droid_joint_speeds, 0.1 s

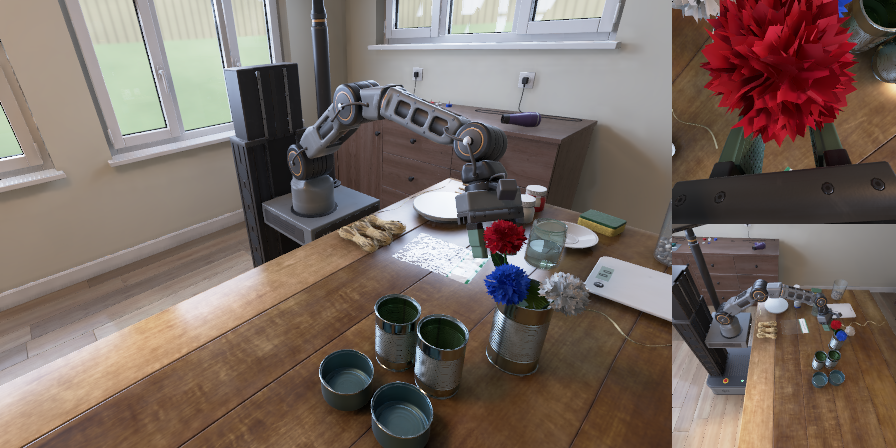R joints 5 45 57 -18 52 -143, 720 -104 934, 42 -28 -86, -57 -83 -1, 40. Torso joints 368. Camera 958 -654 1284, -68 57 -47, 66 75 -5

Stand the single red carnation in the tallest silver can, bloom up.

[-0.10, -0.29, 0.48, -0.15, -0.13, 0.30, 0.15, 0.000]
